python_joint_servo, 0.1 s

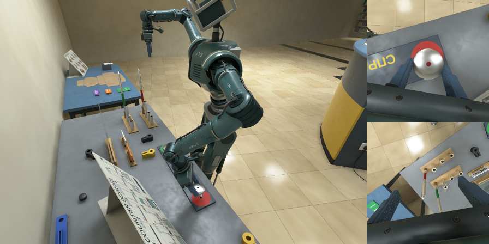R joints -18 131 36 107 -50 89 -144, 382 -292 477, 0 0 -100, 0 100 0, 110. L joints 72 88 -115 105 82 -75 9, 198 486 80, -44 7 -89, 17 99 -1, 55. Torso joints 488. Base. Camera 308 999 721, -10 -85 -52, -99 11 0
right.servo_j([-0.311, 2.283, 0.622, 1.874, -0.870, 1.548, -2.511])
right.gripper.move(0.110)
left.servo_j([1.259, 1.536, -2.007, 1.827, 1.435, -1.310, 0.165])
left.gripper.move(0.055)
torso.move(0.488)
base.move(0.000, 0.000, 0.000)

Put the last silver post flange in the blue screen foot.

right.servo_j([-0.312, 2.282, 0.621, 1.873, -0.870, 1.548, -2.512])
left.servo_j([1.215, 1.528, -2.033, 1.811, 1.418, -1.239, 0.167])
left.gripper.move(0.046)
